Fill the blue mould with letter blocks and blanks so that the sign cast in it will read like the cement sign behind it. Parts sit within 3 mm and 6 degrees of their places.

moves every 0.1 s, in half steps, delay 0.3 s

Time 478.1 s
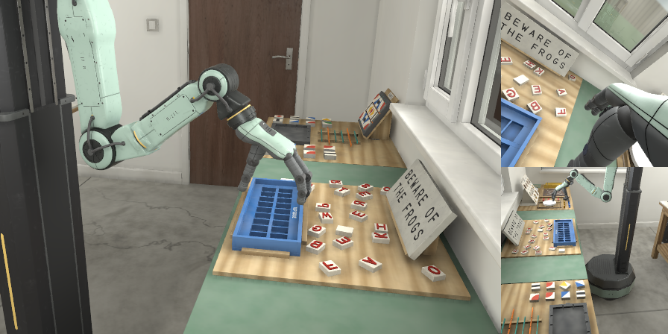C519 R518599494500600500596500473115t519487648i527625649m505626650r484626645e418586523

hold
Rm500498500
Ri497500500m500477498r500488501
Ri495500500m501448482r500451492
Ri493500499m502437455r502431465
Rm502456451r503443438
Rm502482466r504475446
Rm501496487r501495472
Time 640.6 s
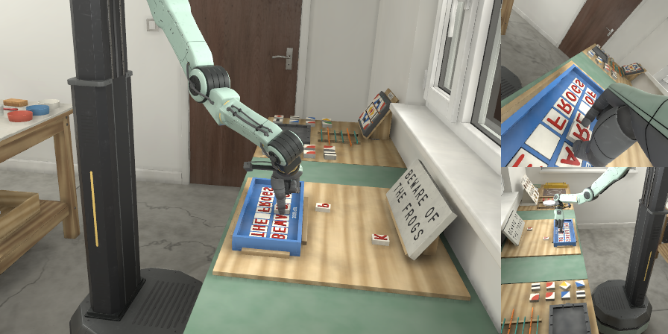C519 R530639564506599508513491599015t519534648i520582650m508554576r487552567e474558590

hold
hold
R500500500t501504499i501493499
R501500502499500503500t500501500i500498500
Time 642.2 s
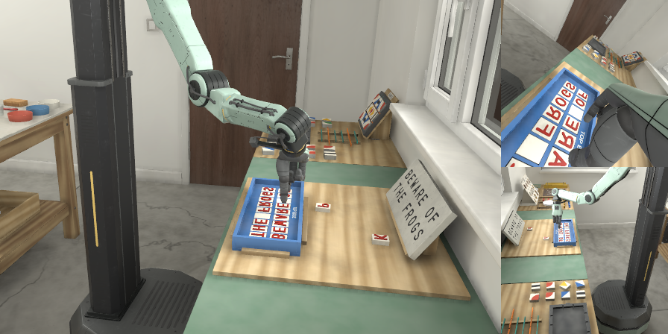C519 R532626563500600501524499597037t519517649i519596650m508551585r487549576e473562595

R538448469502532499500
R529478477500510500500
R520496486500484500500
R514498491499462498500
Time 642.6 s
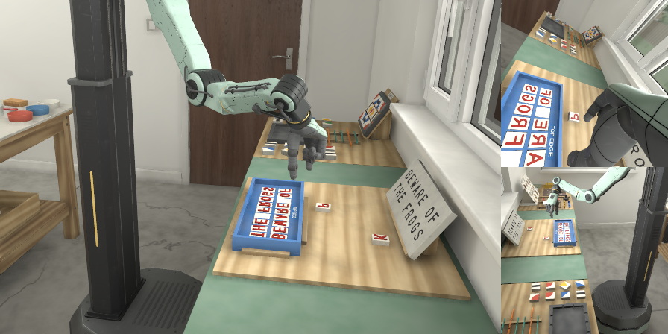C519 R542606555500600501561499579040t519515649i519597650m508552589r487549579e472561593

R506500495500462500500
R502500499500470500500
R498498501500482500500
hold
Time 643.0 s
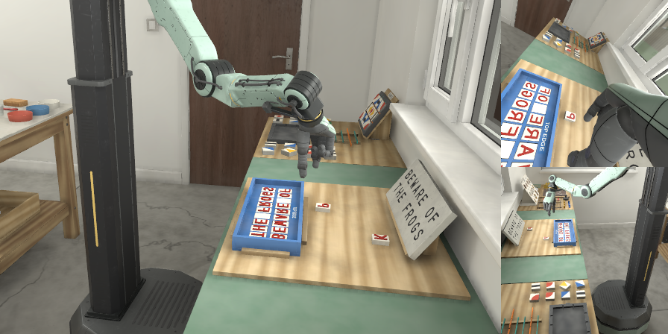C519 R546605552500600502548498588040t519515649i519597650m508552589r487549579e478554587

hold
hold
hold
hold
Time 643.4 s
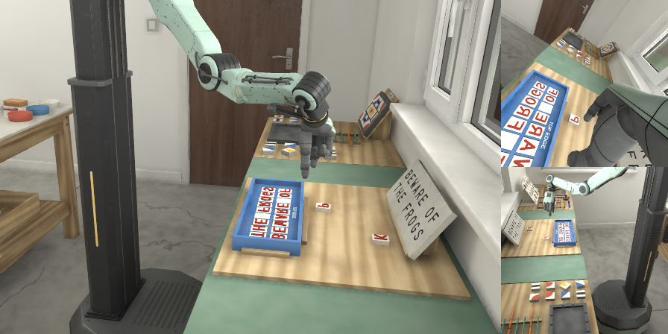C519 R546605552500600502538498593040t519515649i519597650m508552589r487549579e482549585

hold
hold
hold
hold
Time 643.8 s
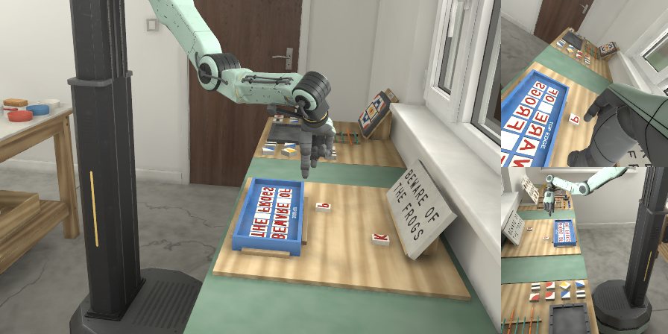C519 R546605552500600502538498593040t519515649i519597650m508552589r487549579e482549585

hold
hold
hold
hold
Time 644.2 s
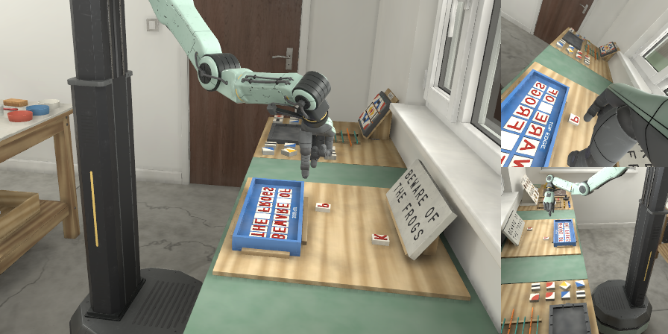C519 R546605552500600502538498592040t519515649i519597650m508552589r487549579e482549585

done
